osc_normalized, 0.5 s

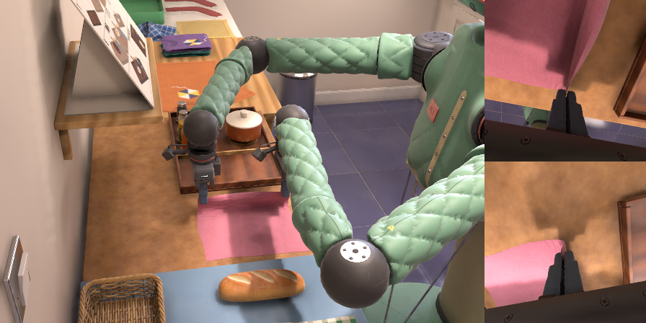R 776 17 49, 0 2 -100, 3 -100 -2, 2. L 556 11 50, 1 2 -100, 3 -100 -1, 2. Base. Camera 851 1157 915, -13 -83 -55, -99 14 2

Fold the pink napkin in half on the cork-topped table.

[-0.013, 0.511, 0.104, -0.024, 0.003, -0.001, 0.97, -0.013, 0.515, 0.112, -0.013, 0.010, 0.001, 0.98, 0.000, 0.000, -0.001]
